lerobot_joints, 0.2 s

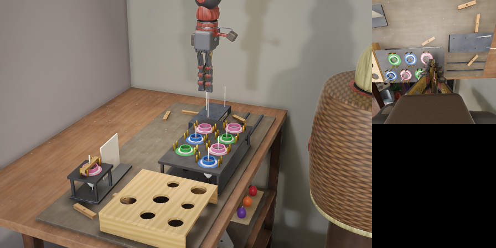R joints 10 14 40 93 1 33 -11, 549 -90 216, 0 1 -100, 0 -100 -1, 1. Torso joints 419. Base. Camera 89 1158 687, 36 -84 -41, -92 -39 0
{"j1.pos": 10.1, "j2.pos": 13.9, "j3.pos": 39.7, "j4.pos": 92.9, "j5.pos": 0.8, "j6.pos": 33.5, "j7.pos": -11.0, "grip.pos": 1, "t1.pos": 419.3, "forward.pos": 0.0, "left.pos": 0.0, "turn_left.pos": 0.0}

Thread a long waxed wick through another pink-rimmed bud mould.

{"j1.pos": 7.4, "j2.pos": 14.2, "j3.pos": 40.6, "j4.pos": 93.4, "j5.pos": 0.0, "j6.pos": 31.5, "j7.pos": -7.5, "grip.pos": 0, "t1.pos": 419.3, "forward.pos": 0.0, "left.pos": -0.1, "turn_left.pos": 0.0}
